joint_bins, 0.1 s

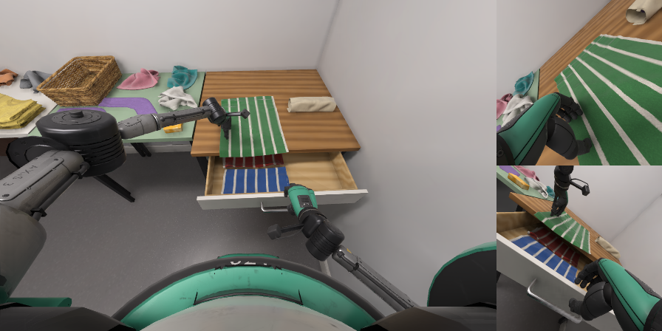R joints -24 39 -31 134 -29 -54 60, 325 -139 813, 28 2 -96, 96 3 28, 28, tips 15 26 124, 21 68 125, 4 69 125, -13 69 122, -28 71 110. L joints 76 17 -100 54 51 -42 58, 660 94 815, 1 0 -100, -100 2 -1, 46, tips 15 -16 124, 21 -77 125, 4 -77 125, -12 -77 122, -28 -79 109. Torso joints 305. Base. Head 0 52. Camera 102 0 1349, 57 0 -82, 0 -100 0

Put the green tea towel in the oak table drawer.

136 128 128 127 140 122 121 52 128 129 128 128 128 128 128 128 128 128 127 128 128 128 128 128 128 128 128 128 128 128 121 128 128 128 128 128 128 128 128 128 128 128 128 128 128 128 128 128 128 128 128 128
